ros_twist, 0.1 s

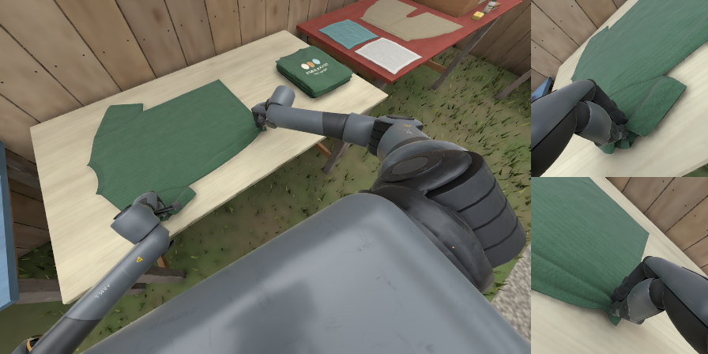R 647 -315 825, 1 0 -100, 99 15 1, 0, tips 16 36 124, 24 53 126, 6 53 126, -13 47 121. L 470 164 824, 1 1 -100, -99 -12 -1, 0, tips 15 -37 124, 24 -51 125, 6 -51 125, -13 -47 121. Base. Camera 108 -33 1450, 42 -24 -87, -50 -87 0

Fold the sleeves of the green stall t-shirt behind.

right_twist: {linear: {x: -0.047, y: -0.003, z: 0.023}, angular: {x: 0.00, y: 0.00, z: 0.00}}
right_gripper: {position: 0.000}
right_thumb: {thumb_x: 0.000, thumb_y: 0.000, thumb_z: 0.000}
right_index: {index_x: 0.000, index_y: 0.000, index_z: 0.000}
right_middle: {middle_x: 0.000, middle_y: 0.000, middle_z: 0.000}
right_ring: {ring_x: 0.000, ring_y: 0.000, ring_z: 0.000}
left_twist: {linear: {x: -0.048, y: -0.007, z: 0.026}, angular: {x: 0.00, y: 0.00, z: 0.00}}
left_gripper: {position: 0.000}
left_thumb: {thumb_x: 0.000, thumb_y: 0.000, thumb_z: 0.000}
left_index: {index_x: 0.000, index_y: 0.000, index_z: 0.000}
left_middle: {middle_x: 0.000, middle_y: 0.000, middle_z: 0.000}
left_ring: {ring_x: 0.000, ring_y: 0.000, ring_z: 0.000}
cmd_vel: {linear: {x: 0.000, y: 0.000}, angular: {z: 0.00}}
